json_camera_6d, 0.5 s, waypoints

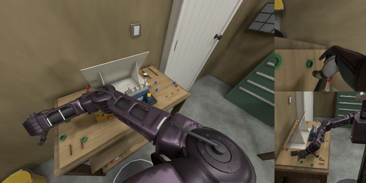R -419 149 524, 19 25 95, -93 -27 25, 24, tips 13 14 104, 12 65 106, 5 37 63, -9 34 56, -18 33 50. Base. Head -32 47. Camera 540, 0 -68 -73
{"arm": {"position": [-0.419, 0.149, 0.524], "rotation": [-0.322, 0.930, -0.178, -0.928, -0.272, 0.255], "gripper": 0.024, "thumb": [0.013, 0.014, 0.104], "index": [0.012, 0.065, 0.106], "middle": [0.005, 0.037, 0.063], "ring": [-0.009, 0.034, 0.056], "little": [-0.018, 0.033, 0.050]}, "base": [0.000, 0.000, 0.000], "head": [-0.558, 0.819]}

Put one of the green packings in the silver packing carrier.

{"arm": {"position": [-0.417, 0.163, 0.535], "rotation": [-0.322, 0.930, -0.178, -0.928, -0.272, 0.255], "gripper": 0.023, "thumb": [0.012, 0.014, 0.105], "index": [0.012, 0.064, 0.106], "middle": [0.005, 0.037, 0.062], "ring": [-0.009, 0.033, 0.056], "little": [-0.018, 0.033, 0.049]}, "base": [0.000, 0.000, -0.001], "head": [-0.559, 0.819]}
